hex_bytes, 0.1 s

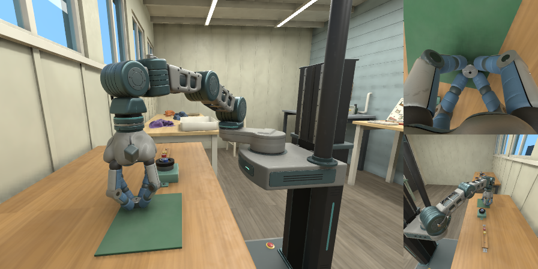R -153 227 390, 0 100 0, -91 0 40, 20, tips 0 -21 157, 20 0 157, 0 18 157, -20 0 157. Base. Camera 250, 0 20 98, 100 1 0

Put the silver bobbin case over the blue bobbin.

8007FF7DC800800800F6E800800800800800800800800800800800800800800800
